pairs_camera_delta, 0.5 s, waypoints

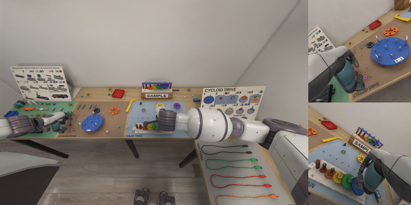R 36 120 700, 0 61 80, 0 -80 61, 0, tips 24 43 133, 27 71 135, 9 56 79. L -594 161 708, -1 64 77, 0 77 -64, 16, tips 24 -33 134, 26 -84 135, 8 -54 93. Base. Head 9 50. Camera 710, 0 -64 -76

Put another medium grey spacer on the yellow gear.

R: position x=-55 y=+14 z=-1 rotation rx=+0.7 ry=+0.0 rz=+0.1 thumb thumb_x=+1 thumb_y=+2 thumb_z=-1 index index_x=+1 index_y=-3 index_z=-1 middle middle_x=+0 middle_y=+0 middle_z=+0 | L: position x=+0 y=+0 z=+0 rotation rx=+0.1 ry=+0.0 rz=+0.0 grip=+1 thumb thumb_x=+0 thumb_y=+1 thumb_z=+0 index index_x=+0 index_y=+0 index_z=+0 middle middle_x=+0 middle_y=+0 middle_z=+0 | base forward=+0 left=+0 turn_left=+0.0
